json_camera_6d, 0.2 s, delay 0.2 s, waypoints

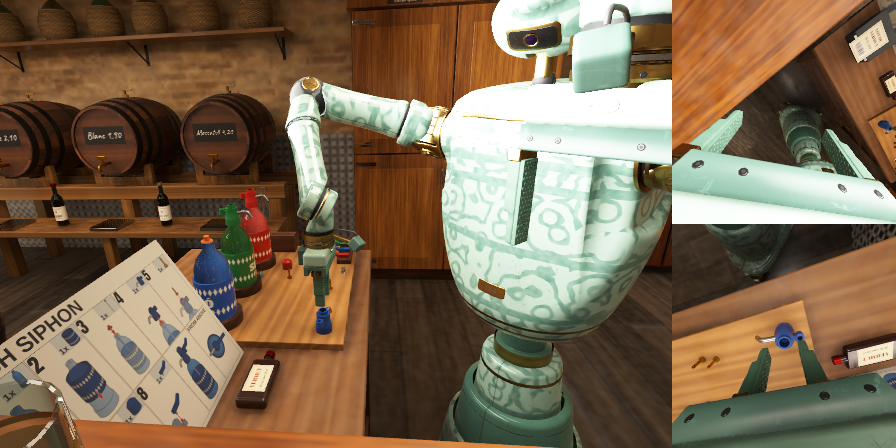R -30 156 851, 4 94 33, -17 33 -93, 38. L 195 20 296, 3 95 32, -56 -25 79, 110. Base. Camera 531, -4 -94 -33
{"right": {"position": [-0.030, 0.156, 0.851], "rotation": [0.985, 0.021, -0.174, -0.171, 0.331, -0.928], "gripper": 0.038}, "left": {"position": [0.195, 0.020, 0.296], "rotation": [-0.828, 0.208, -0.521, -0.560, -0.250, 0.790], "gripper": 0.110}, "base": [0.000, 0.000, 0.000]}

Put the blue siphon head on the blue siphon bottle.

{"right": {"position": [-0.029, 0.157, 0.851], "rotation": [0.984, 0.022, -0.178, -0.175, 0.332, -0.927], "gripper": 0.038}, "left": {"position": [0.195, 0.020, 0.296], "rotation": [-0.827, 0.212, -0.520, -0.560, -0.251, 0.789], "gripper": 0.110}, "base": [0.000, 0.000, 0.000]}
